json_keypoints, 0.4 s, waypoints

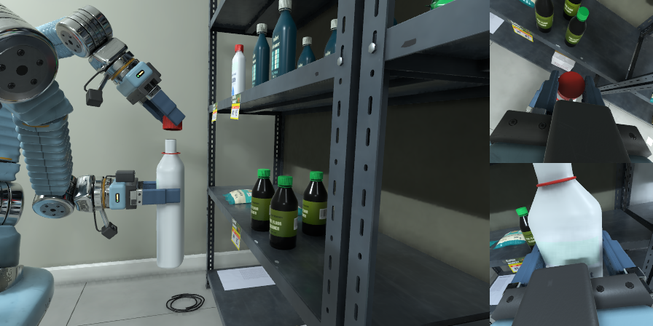R 480 32 168, 100 2 0, 2 -100 0, 83. L 481 35 325, 71 14 -69, 31 -94 13, 38. Camera 451 -643 307, 27 96 -11, 96 -27 2
{"right": {"points": [360.2, 28.9, 169.1, 478.9, 83.2, 168.3, 481.4, -19.5, 168.6]}, "left": {"points": [395.5, 18.1, 407.9, 489.6, 7.2, 328.7, 471.7, 62.2, 321.3]}}

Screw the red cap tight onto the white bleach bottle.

{"right": {"points": [360.4, 29.0, 169.9, 479.3, 78.5, 169.7, 481.5, -14.7, 170.0]}, "left": {"points": [394.3, 20.1, 399.2, 481.7, 28.0, 316.8, 475.4, 46.8, 314.3]}}
